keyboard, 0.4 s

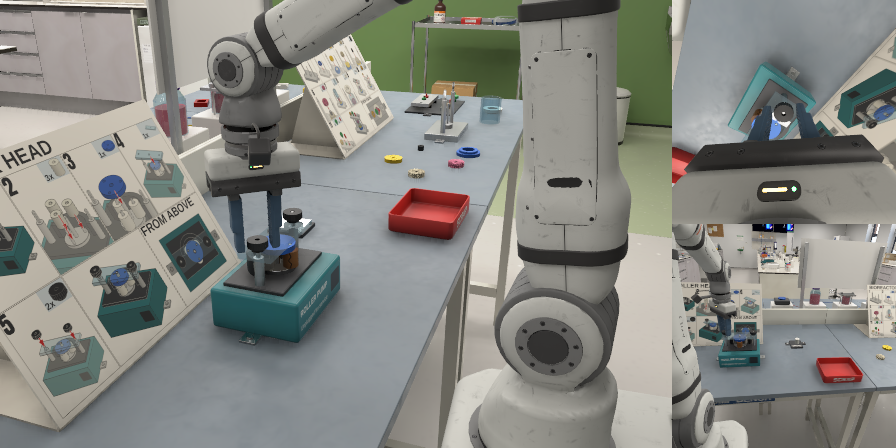R -106 352 773, 0 100 0, -95 0 -32, 35. Camera 484, 0 39 92, 100 1 0

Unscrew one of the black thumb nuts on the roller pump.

> f1 e51
